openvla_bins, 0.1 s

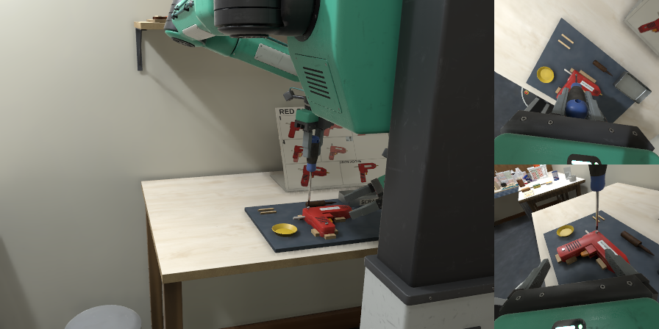R 283 111 1304, -89 42 20, 8 -28 96, 110. L 179 -35 1337, -5 94 33, 76 -18 63, 31. Base. Camera 562, 1 -96 -29

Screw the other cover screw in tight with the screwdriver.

128 128 128 128 128 128 255 128 128 128 129 110 123 1 128 128 128
